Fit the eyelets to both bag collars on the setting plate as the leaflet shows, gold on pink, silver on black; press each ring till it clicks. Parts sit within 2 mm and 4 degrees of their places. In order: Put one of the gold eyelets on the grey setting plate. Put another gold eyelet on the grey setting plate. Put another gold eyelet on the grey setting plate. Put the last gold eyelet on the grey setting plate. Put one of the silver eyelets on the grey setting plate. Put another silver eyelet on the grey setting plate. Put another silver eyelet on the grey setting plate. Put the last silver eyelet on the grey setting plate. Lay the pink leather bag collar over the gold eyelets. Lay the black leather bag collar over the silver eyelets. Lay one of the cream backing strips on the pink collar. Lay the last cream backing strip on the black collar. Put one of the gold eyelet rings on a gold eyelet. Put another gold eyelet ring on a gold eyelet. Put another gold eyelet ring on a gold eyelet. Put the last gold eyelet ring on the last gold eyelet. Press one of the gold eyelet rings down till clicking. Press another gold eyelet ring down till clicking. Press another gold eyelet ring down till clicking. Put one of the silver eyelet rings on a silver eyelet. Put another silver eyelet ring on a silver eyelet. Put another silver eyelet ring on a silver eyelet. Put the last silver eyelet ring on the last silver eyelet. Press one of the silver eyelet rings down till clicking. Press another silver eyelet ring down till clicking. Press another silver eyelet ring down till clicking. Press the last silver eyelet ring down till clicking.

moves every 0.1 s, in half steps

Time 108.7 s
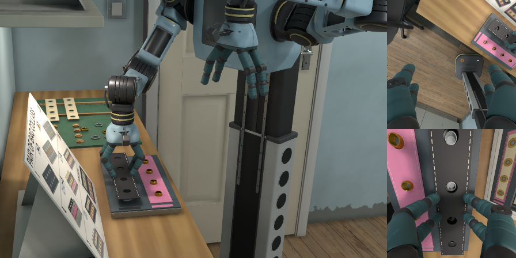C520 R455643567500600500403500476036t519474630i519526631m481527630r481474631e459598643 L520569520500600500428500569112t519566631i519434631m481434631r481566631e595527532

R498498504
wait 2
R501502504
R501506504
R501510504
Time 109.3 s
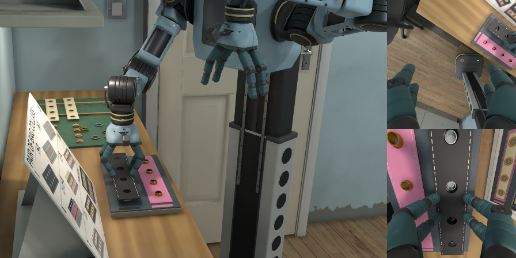C520 R455644567500600500403500476036t519474630i519526631m481527630r481474631e459598643 L520569520500600500428500569112t519566631i519434631m481434631r481566631e595527532

R501512504
R500512503
R500514503
R500514503
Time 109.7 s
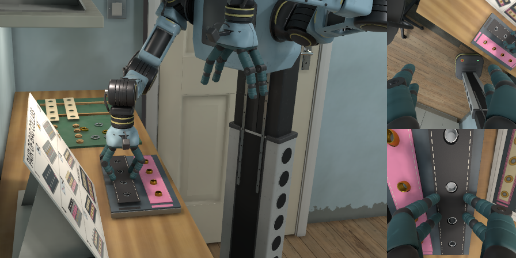C520 R455646567500600500403500476036t519474630i519526631m481527630r481474631e460599643 L520569520500600500428500569112t519566631i519434631m481434631r481566631e595527532

R500512503
hold
R500502503
hold
hold
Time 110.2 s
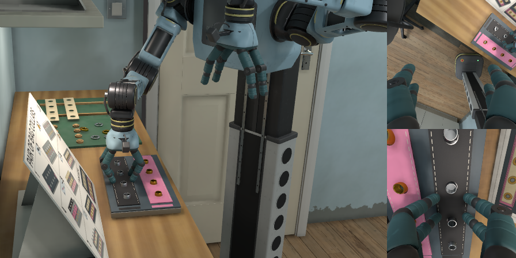C520 R455648567500600500403500476036t519474630i519526631m481527630r481474631e460599644 L520569520500600500428500569112t519566631i519434631m481434631r481566631e595527532

Rt500513496i500479493m500479493r500521493
R500496503t500505499i500489498m500489498r500510498
R500494503t500496500i500502500m500501500r500498500
R498490504t500493501i500506501m500506501r500493501
R495474513t500492501i500507501m500507501r500492501
R485458528t500495500r500494500
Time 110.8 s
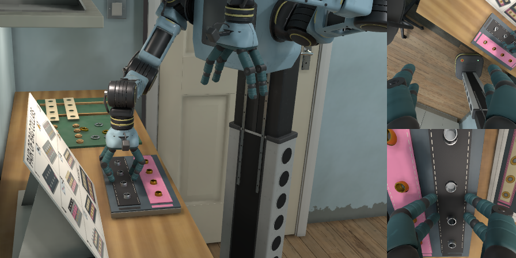C520 R455646568500600500403500476045t519469631i519530631m481530631r481470631e459599644 L520569520500600500428500569112t519566631i519434631m481434631r481566631e595527532

R460456562t500499500i500503500m500503500e464506550
R436468598e452512583
R417484627
R410494641501498499500
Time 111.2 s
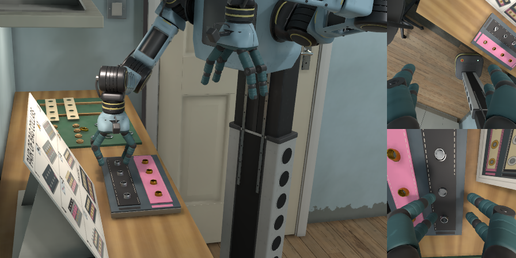C520 R446640581500600499403500476049t519467631i519533631m481533631r481467631e453601657 L520569520500600500428500569112t519566631i519434631m481434631r481566631e595527532

R410498647
R413500650
R416500653
R419500653
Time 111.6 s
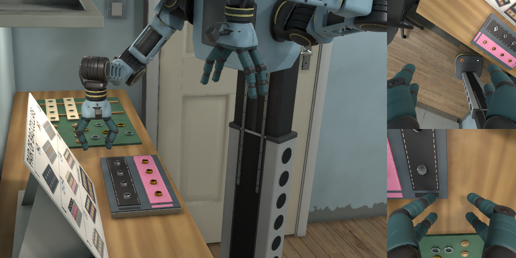C520 R430640606500600499403500475049t519468631i519533631m481533631r481467631e447600680 L520569520500600500428500569112t519566631i519434631m481434631r481566631e595527532

R421500656503498500500
R424500656
R427500659
R431500658
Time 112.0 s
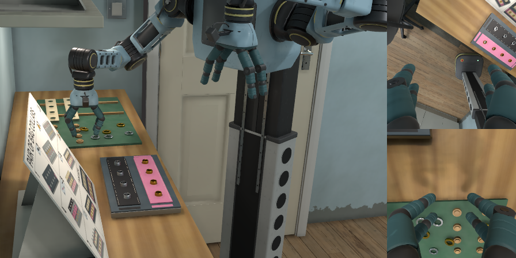C520 R417640633501600499403500474049t519468631i519533631m481533631r481467631e446593704 L520569521500600500428500569112t519566631i519434631m481434631r481566631e595527532

R434498658
R437498658501498501500
R438498659
R442500661
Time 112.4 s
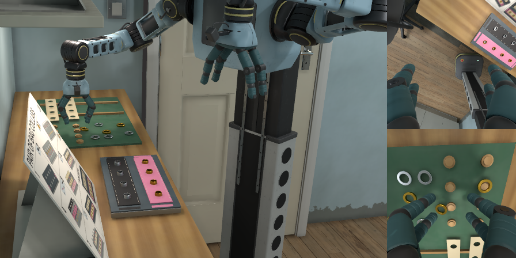C520 R405640660500600499404500474049t519468631i519533631m481533631r481467631e451581722 L520569521500600500428500569112t519566631i519434631m481434631r481566631e595527532

R446500662503498500500
R448500664
R451500667
R456502667
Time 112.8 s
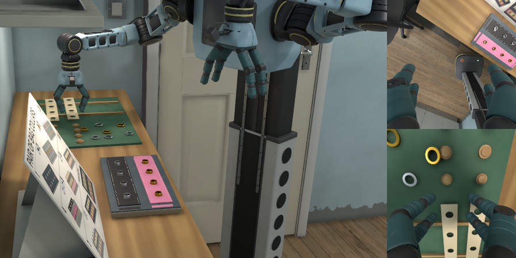C520 R396640688501600499404500472049t519468631i519533631m481533631r481467631e459578730 L520569521500600500428500569112t519566631i519434631m481434631r481566631e595527532

R459506664
R465510656
R475518628503500500500
R483522596
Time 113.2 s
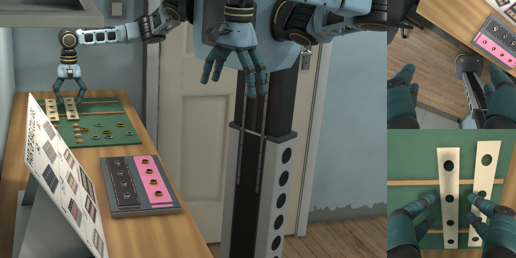C520 R389641714501600499404500472049t519468631i519533631m481533631r481467631e462577732 L520569521500600500428500569112t519566631i519434631m481434631r481566631e595527532

R492518556
R498510527
R503504509
hold
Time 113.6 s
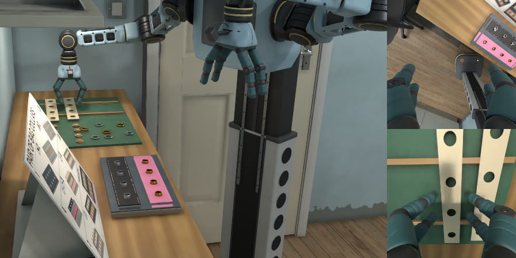C520 R387644721501600500404501472049t519468631i519533631m481533631r481467631e462577732 L520569521500600500428500569112t519566631i519434631m481434631r481566631e594527532

hold
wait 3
R504498499
hold
hold
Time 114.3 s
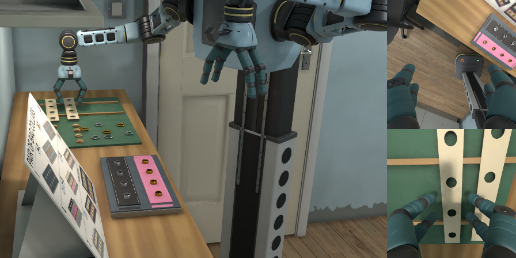C520 R387644721501600500404501472049t519468631i519533631m481533631r481467631e462577732 L520569521500600500428500569112t519566631i519434631m481434631r481566631e594527532

hold
R503510500501498501500
R501520499
R501526499
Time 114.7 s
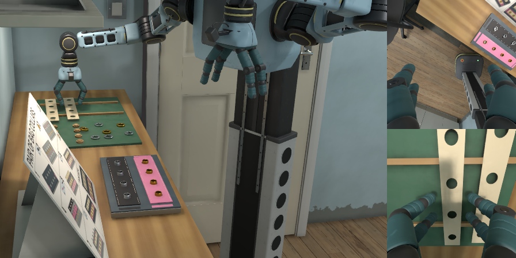C520 R387646721500600501404500472049t519468631i519533631m481533631r481467631e462577732 L520569521500600500428500569112t519566631i519434631m481434631r481566631e594527532

R501526499
R503522500
R503516500
hold
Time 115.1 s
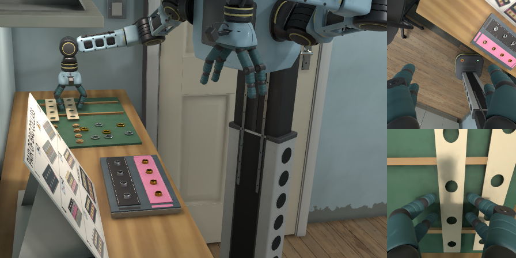C520 R387650721500600501404500471049t519468631i519533631m481533631r481467631e462578731 L520569521500600500428500569112t519566631i519434631m481434631r481566631e594527532

R503502500
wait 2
R503498500t500505500i500495500m500495500r500505500
hold
Rt500505500i500495500m500495500
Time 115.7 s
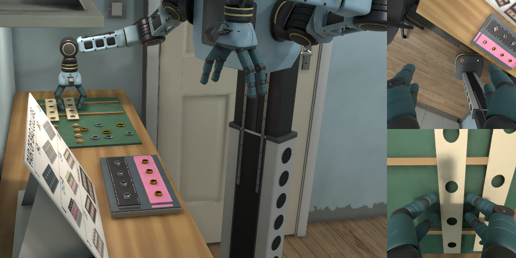C520 R388650721500600501404500471043t519471631i519530631m481530631r481470631e462578731 L520569521500600500428500569112t519566631i519434631m481434631r481566631e594527532

Rt500505500i500495500m500495500r500505500
Rt500505500i500495500m500495500r500505500
Rt500505500i500494500m500495500
Rt500499500i500499500m500498500r500505500
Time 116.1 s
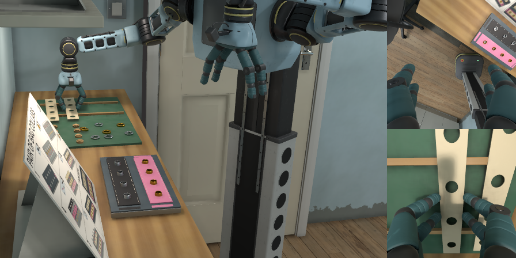C520 R388650721500600500404500471035t519475631i519526632m481526632r481475631e462578731 L520569521500600500428500569112t519566631i519434631m481434631r481566631e594527532

Rt500503499i500494498m500494498r500504499
Rt500506498i500490497m500490497r500508498
Rr500507498
Ri500492498m500493498
Rt500505500i500493499m500494499r500507499
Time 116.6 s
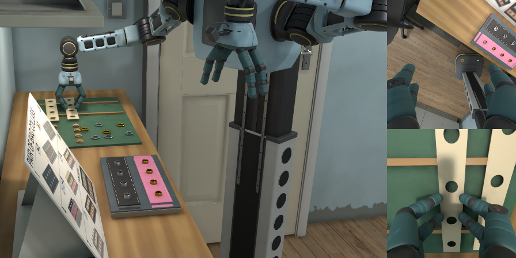C520 R388649721500600501404500471023t519480630i519519629m481519629r481480630e462578731 L520569521500600500428500569112t519566631i519434631m481434631r481566631e594526532

Rt500504500i500494499m500494499r500506499
Rt500504499i500492498m500492498r500507498
Rt500505498i500491497m500491497r500508497
Rt500506498i500490497m500490497r500510497
Rt500507498i500488496m500489496r500511496
R501502501t500508498i500487496m500487496r500512496
R501500501i500486495m500486495r500514495
R501496501t500509497i500485495m500485495r500515495
R503482497t500510497i500483494m500483494r500516494
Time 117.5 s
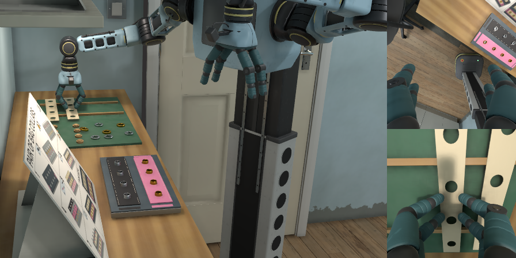C520 R388649721500600500404500471022t519481630i519519630m481519630r481481630e462578731 L520569521500600500428500569112t519566631i519434631m481434631r481566631e594527532

R503460489t500511496i500482493m500482493r500518493
R508446459t500512495i500481492m500481492r500519492e503486509
R515446417t500513495i500480491m500480491r500520492e496488504
R522458378e486494497
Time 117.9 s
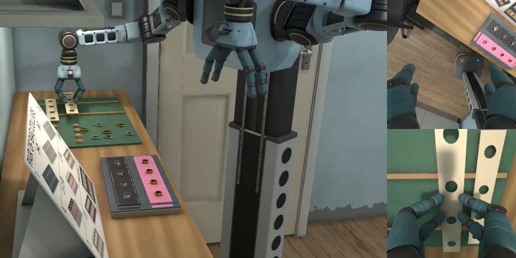C520 R389641712500600501404500471021t519481630i519519630m481519630r481481630e462577732 L520569521500600500428500569112t519566631i519434631m481434631r481566631e594526532

R529474352
R535488341499502499500
R541494339
R548496340
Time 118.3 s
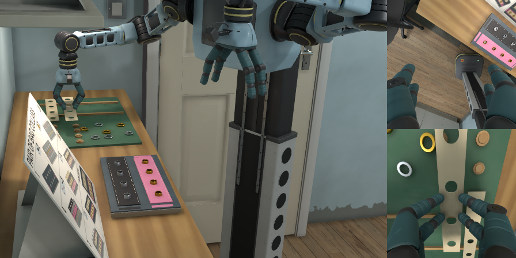C520 R395639685500600502404501472021t519481630i519519630m481519630r481481630e457577729 L520569521500600500428500569112t519566631i519434631m481434631r481566631e594526532

R552498342
R559498343497502500500
R563498345
R569496348
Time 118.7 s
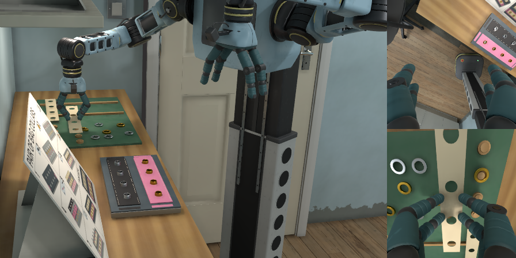C520 R404639658500600502404500473021t519481630i519519630m481519630r481481630e448578722 L520569521500600500428500569112t519566631i519434631m481434631r481566631e595526532

R573496350
R578496353
R584498353497502500500
R590498356
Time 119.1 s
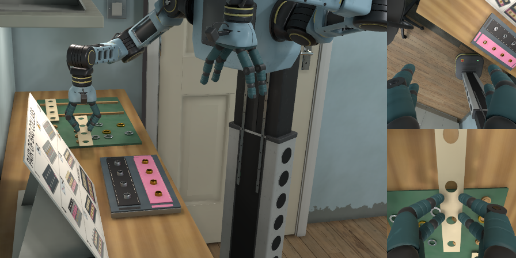C520 R418639632500600502403501474021t519481630i519519630m481519630r481481630e443588706 L520569521500600500428500569112t519566631i519434631m481434631r481566631e595526532

R594496360
R599496366497500500500
R605496369
R609498373
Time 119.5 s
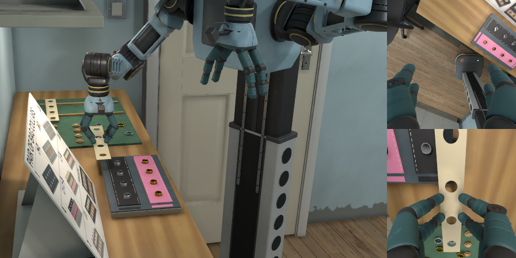C520 R435639609500600501403501475021t519481630i519519630m481519630r481481630e445598685 L520569520500600500428500569112t519566631i519434631m481434631r481566631e595527532

R612498376497502500500
R616498384
R618498386
R621500392
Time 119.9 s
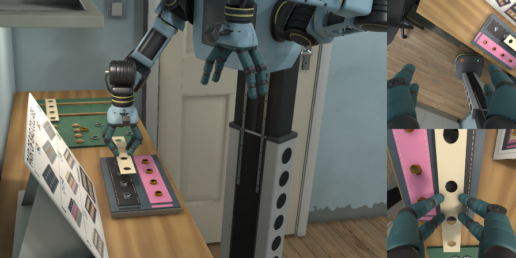C520 R455639588500600501403500476021t519481630i519519630m481519630r481481630e452603664 L520569520500600500428500569112t519566631i519434631m481434631r481566631e595527532

R621508398
R608518416
R584528438
R554526464
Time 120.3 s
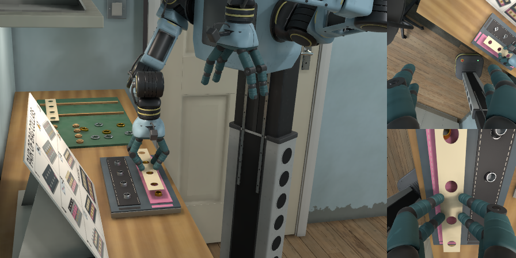C520 R473642573500600501403500475021t519481630i519519630m481519630r481481630e462603648 L520569520500600500428500569112t519566631i519434631m481434631r481566631e595527532

R526518484
hold
hold
hold
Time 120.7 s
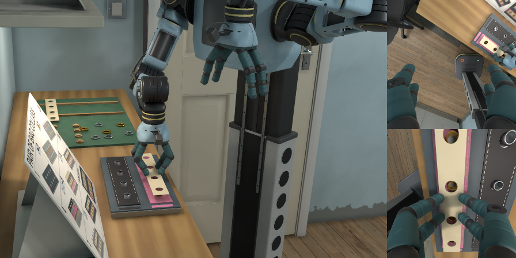C520 R475644572500600500403500475021t519481630i519519630m481519630r481481630e464603646 L520569520500600500428500569112t519566631i519434631m481434631r481566631e595526532

hold
hold
hold
R498498504
R497498506
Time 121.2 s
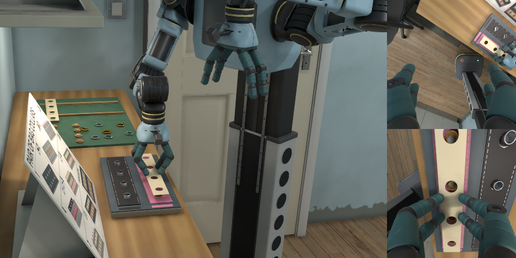C520 R475644572500600500403500475021t519481630i519519630m481519630r481481630e464603647 L520569520500600500428500569112t519566631i519434631m481434631r481566631e595527532

hold
hold
R500500503
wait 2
R500502503
R499506501
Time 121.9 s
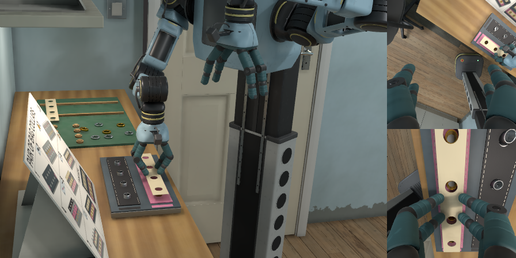C520 R474644572500600500403500475021t519481630i519519630m481519630r481481630e464603647 L520569520500600500428500569112t519566631i519434631m481434631r481566631e595527532

R499510501
R500510503
R500510503
R500510503499502501500
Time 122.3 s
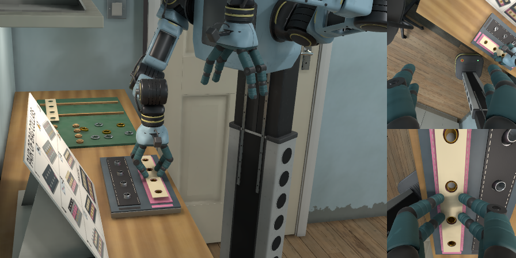C520 R474646572500600500403500475021t519481630i519519630m481519630r481481630e464603647 L520569520500600500428500569112t519566631i519434631m481434631r481566631e595527532

R500512503
R500512503
hold
hold
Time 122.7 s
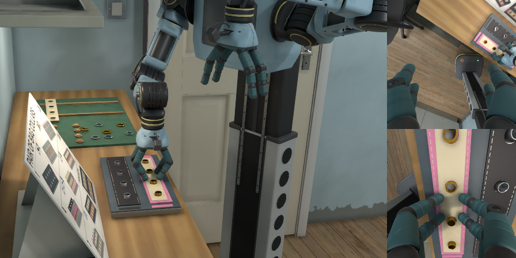C520 R474648572500600500403500476021t519481630i519519630m481519630r481481630e465603648 L520569520500600500428500569112t519566631i519434631m481434631r481566631e595526532

hold
R500500503t500510496i500483493m500483493r500517493
R500498503t500501499i500495498m500495498r500505498
R500496503t500490501i500509501m500509501r500492501
R498490504t500487501i500514501m500514501r500487501
R493474510t500487501i500515501m500515501r500485501
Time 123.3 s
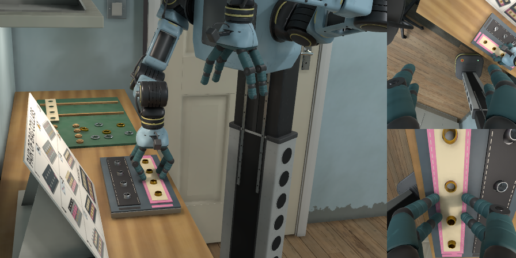C520 R474647572500600500403500476039t519471631i519527631m481527631r481474631e465603648 L520569520500600500428500569112t519566631i519434631m481434631r481566631e595527532

R481458521t500493501i500509501m500509501r500491501e477494508
R452458548t500498500i500504500
R420470578501498499500m500501500
R396484600
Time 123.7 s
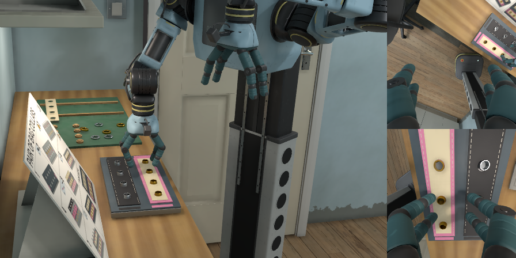C520 R465640581500600500403500476049t519468631i519533631m481532631r481467631e459603653 L520569520500600500428500569112t519566631i519434631m481434631r481566631e595527532

R386492612
R384498619
R387500622
R388500624501498501500
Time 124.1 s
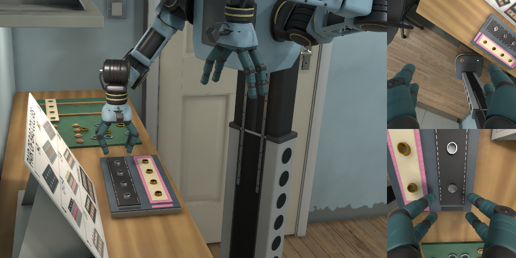C520 R445640600501600499403500475049t519468631i519533631m481532631r481467631e450603673 L520569520500600500428500569112t519566631i519434631m481434631r481566631e595527532

R390500625e459462620
R392500628
R394500629
R398498631
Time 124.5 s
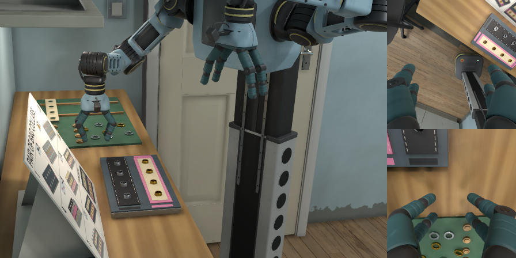C520 R426640622500600499403500475049t519468631i519533631m481532631r481467631e444596694 L520569520500600500428500569112t519566631i519434631m481434631r481566631e595527532

R399498632501498501500
R402498633
R405500633
R408498636
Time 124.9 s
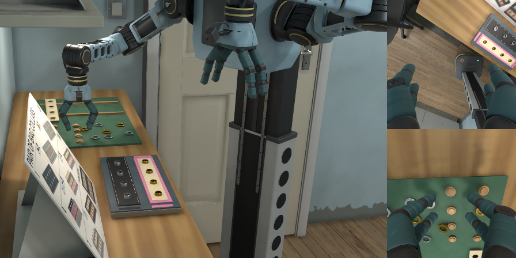C520 R409640645500600499403500474049t519468631i519533631m481532631r481467631e443584712 L520569521500600500428500569112t519566631i519434631m481434631r481566631e595527532

R412498637
R413498639503498500500e515448554
R418498640
R420500643
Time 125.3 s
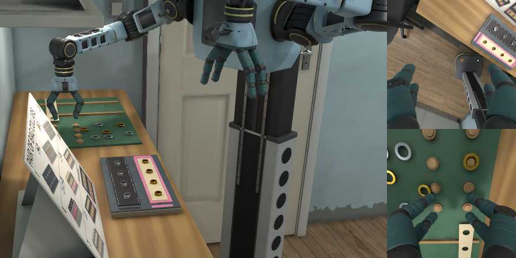C520 R394640669501600499404501473049t519468631i519533631m481532631r481467631e446574723 L520569521500600500428500569112t519566631i519434631m481434631r481566631e595527532

R423500646
R426500646
R429502646
R434506644503498500500
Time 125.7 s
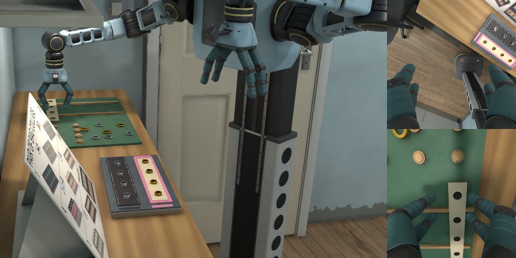C520 R380640694501600499404501473049t519468631i519533631m481532631r481467631e448572726 L520569521500600500428500569112t519566631i519434631m481434631r481566631e595527532

R440510638
R454516614
R467522585
R484518548
